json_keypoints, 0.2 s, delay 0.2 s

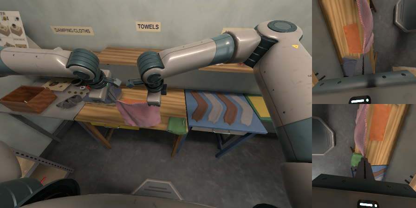R 497 33 1091, 34 -7 -94, 94 -1 34, 3. L 499 271 1090, 35 6 -94, -94 0 -35, 3. Base. Camera 134 10 1486, 67 7 -74, 10 -100 0
{"right": {"points": [456.5, 41.9, 1203.4, 486.8, 33.4, 1087.1, 508.1, 33.1, 1094.8]}, "left": {"points": [457.3, 262.8, 1202.5, 488.1, 270.6, 1086.3, 509.3, 270.5, 1094.1]}, "base": [0.0, 0.0, 0.000]}

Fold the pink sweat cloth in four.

{"right": {"points": [449.9, 41.8, 1201.2, 480.9, 33.1, 1085.2, 499.8, 32.9, 1091.9]}, "left": {"points": [450.2, 262.8, 1201.0, 481.8, 270.6, 1085.1, 500.6, 270.5, 1091.9]}}
